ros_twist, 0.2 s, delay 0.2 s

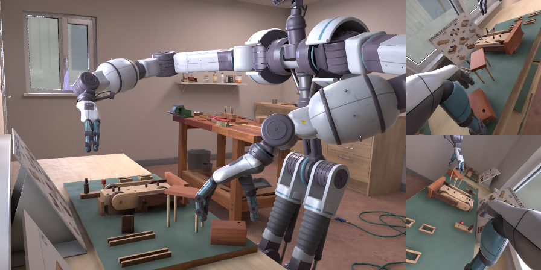R 758 -262 181, 0 2 -100, 18 98 2, 119, tips 22 -34 140, 30 149 141, 6 149 142. L 529 328 94, 0 0 -100, -86 51 0, 111, tips 21 8 153, 34 -124 155, 9 -124 154. Base. Camera 1010 1079 437, -46 -87 -15, -89 46 3

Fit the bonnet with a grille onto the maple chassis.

right_twist: {linear: {x: 0.000, y: 0.000, z: 0.000}, angular: {x: 0.00, y: 0.00, z: 0.00}}
right_gripper: {position: 0.119}
right_thumb: {thumb_x: 0.000, thumb_y: 0.000, thumb_z: 0.000}
right_index: {index_x: 0.000, index_y: 0.000, index_z: 0.000}
right_middle: {middle_x: 0.000, middle_y: 0.000, middle_z: 0.000}
left_twist: {linear: {x: 0.000, y: -0.002, z: -0.048}, angular: {x: 0.00, y: 0.00, z: 0.00}}
left_gripper: {position: 0.111}
left_thumb: {thumb_x: 0.000, thumb_y: 0.000, thumb_z: 0.000}
left_index: {index_x: 0.000, index_y: 0.000, index_z: 0.000}
left_middle: {middle_x: 0.000, middle_y: 0.000, middle_z: 0.000}
cmd_vel: {linear: {x: 0.000, y: 0.000}, angular: {z: 0.00}}
